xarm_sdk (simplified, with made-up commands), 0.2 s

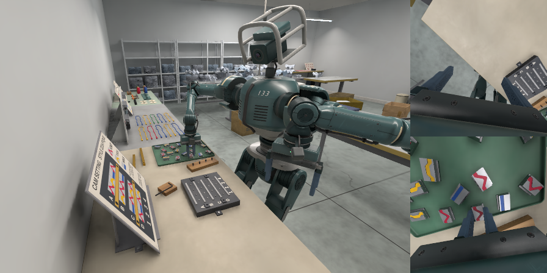R 270 -306 30, 0 0 -100, -96 28 0, 21. L 297 349 232, 0 0 -100, 39 -92 0, 110. Base. Camera 752 634 574, -49 -79 -38, -85 53 0
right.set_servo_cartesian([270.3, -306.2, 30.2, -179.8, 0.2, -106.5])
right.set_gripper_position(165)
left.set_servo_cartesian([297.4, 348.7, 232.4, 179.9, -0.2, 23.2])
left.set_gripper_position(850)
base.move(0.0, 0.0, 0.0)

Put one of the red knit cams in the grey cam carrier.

right.set_servo_cartesian([273.2, -300.6, 60.3, -179.8, 0.2, -103.7])
right.set_gripper_position(98)
left.set_servo_cartesian([297.3, 348.8, 232.5, 179.9, -0.2, 23.2])
base.move(-0.2, 0.0, 0.0)
